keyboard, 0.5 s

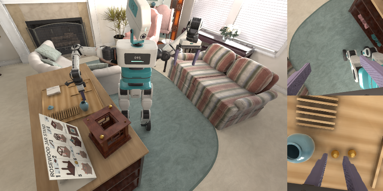R -491 852 876, -1 100 1, -50 -1 86, 40. L 316 450 858, 0 100 0, -100 0 -9, 128. Base. Camera 1716, 4 67 74, 100 -6 0

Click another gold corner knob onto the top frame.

R> a1 f27 w1 k1
